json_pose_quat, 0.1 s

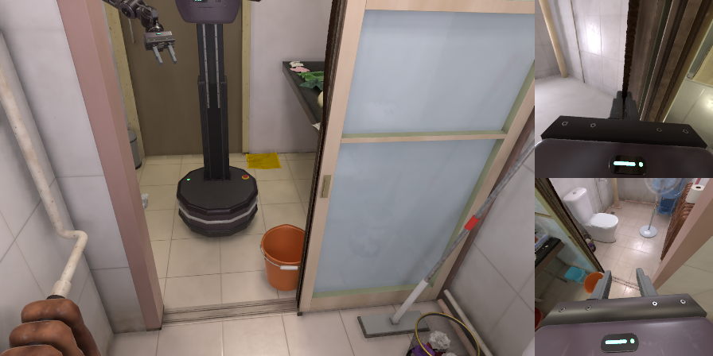R 431 -163 1168, 72 33 -61, 42 -91 0, 44. L 776 363 1600, 56 82 14, -83 56 0, 4. Camera 1818 22 1556, -82 13 -56, 13 99 4
{"right": {"position": [0.431, -0.163, 1.168], "rotation": [0.096, -0.877, -0.193, -0.429], "gripper": 0.044}, "left": {"position": [0.776, 0.363, 1.600], "rotation": [0.666, -0.307, 0.580, 0.354], "gripper": 0.004}}

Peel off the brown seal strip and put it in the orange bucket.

{"right": {"position": [0.431, -0.164, 1.168]}, "left": {"position": [0.777, 0.363, 1.600], "rotation": [0.666, -0.308, 0.580, 0.353], "gripper": 0.000}}
